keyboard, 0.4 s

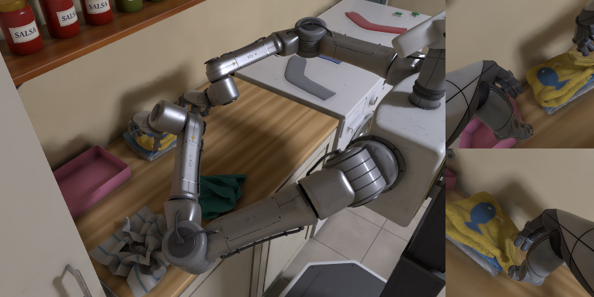R -130 819 1073, -20 97 16, -77 -25 59, 36, tips 14 25 134, 25 77 135, 7 77 135, -11 77 131. L -235 773 909, -14 98 15, 66 21 -72, 59, tips 12 -13 134, 25 -89 135, 6 -89 135, -11 -90 131. Base. Camera 915, 0 67 75, 100 0 0

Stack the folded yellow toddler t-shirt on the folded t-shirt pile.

R> d13 r14 w7 q3 l1 z8 thumb -1 -4 0 index 0 4 0 middle 0 3 0 ring 0 3 0
